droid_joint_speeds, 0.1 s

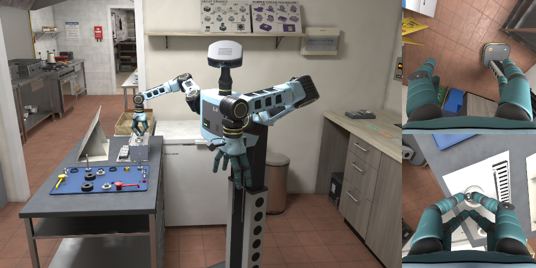R joints 58 115 -82 90 104 -70 16, 241 -650 173, 0 1 -100, 73 -68 0, 13, tips 19 -15 130, 19 15 131, -19 7 131, -19 -7 131. L joints 20 129 -21 106 -54 84 -90, 345 478 367, 0 0 -100, 0 -100 0, 112, tips 19 66 131, 19 -66 131, -19 -66 131, -19 66 131. Torso joints 834. Base. Camera 912 1260 820, -48 -82 -31, -87 50 1

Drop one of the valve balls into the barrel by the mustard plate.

[-0.02, -0.01, -0.02, -0.03, 0.00, 0.04, -0.12, 0.91, 0.000, 0.000, 0.000, 0.000, 0.000, 0.000, 0.000, 0.000, 0.000, 0.000, 0.000, 0.000, 0.00, 0.00, -0.01, 0.00, 0.00, 0.00, 0.00, 0.00, 0.000, 0.000, 0.000, 0.000, 0.000, 0.000, 0.000, 0.000, 0.000, 0.000, 0.000, 0.000, 0.000, 0.000, 0.000, 0.00]
